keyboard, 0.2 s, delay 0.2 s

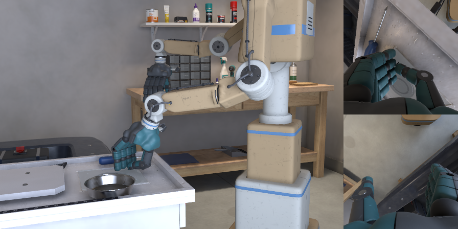R -60 227 2003, 0 100 0, -47 0 -89, 156, tips 0 -96 181, 43 93 184, 14 93 184, -14 93 184, -43 93 184. L -152 397 1316, -39 88 26, 73 47 -49, 0, tips 0 -2 172, 43 -24 184, 14 -24 184, -14 -24 184, -43 -24 184. Camera 415, 0 16 99, 100 2 0

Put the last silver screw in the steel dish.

L> d1 w1 q2
